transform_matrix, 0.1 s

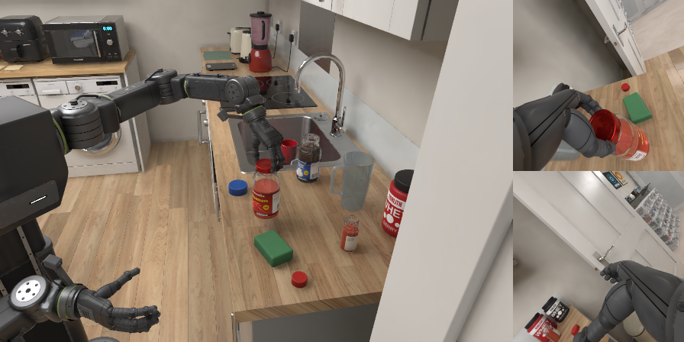R 436 71 146, 39 92 0, 92 -39 0, 81, tips 12 -16 100, 18 93 101, 3 94 103, -11 95 99, -24 93 82. L 414 503 211, 0 0 -100, -99 15 0, 52, tips 12 -8 105, 20 -72 105, 5 -73 106, -9 -36 47, -18 -35 43. Camera 875 -180 680, -50 70 -51, 81 58 0
right matrix: 0.002 0.921 0.389 0.436 -0.001 -0.389 0.921 0.071 1.000 -0.002 0.000 0.146; gripper: 0.081; thumb: 0.012 -0.016 0.100; index: 0.018 0.093 0.101; middle: 0.003 0.094 0.103; ring: -0.011 0.095 0.099; little: -0.024 0.093 0.082
left matrix: -0.155 -0.988 -0.002 0.414 -0.988 0.155 0.001 0.503 -0.001 0.002 -1.000 0.211; gripper: 0.052; thumb: 0.012 -0.008 0.105; index: 0.020 -0.072 0.105; middle: 0.005 -0.073 0.106; ring: -0.009 -0.036 0.047; little: -0.018 -0.035 0.043

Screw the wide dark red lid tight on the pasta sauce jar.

right matrix: 0.002 0.895 0.445 0.428 0.000 -0.445 0.895 0.131 1.000 -0.002 -0.001 0.150; thumb: 0.013 -0.014 0.101; index: 0.018 0.093 0.102
left matrix: 0.005 -1.000 0.003 0.423 -1.000 -0.005 -0.007 0.460 0.007 -0.003 -1.000 0.226; gripper: 0.038; thumb: 0.015 -0.045 0.094; index: 0.018 -0.053 0.103; middle: 0.005 -0.053 0.101; little: -0.018 -0.034 0.044
